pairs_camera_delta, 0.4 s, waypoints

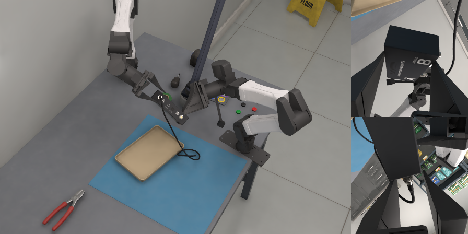R -56 -72 1650, 82 57 7, 57 -82 4, 42. L 36 -17 1718, -94 33 -8, 10 2 -100, 74. Camera 1395, 6 -68 -74

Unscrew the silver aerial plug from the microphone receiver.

R: position x=-3 y=-4 z=+4 rotation rx=-0.7 ry=-2.0 rz=+38.6 | L: position x=+0 y=+0 z=+0 rotation rx=-0.1 ry=+0.0 rz=+0.0 grip=-5
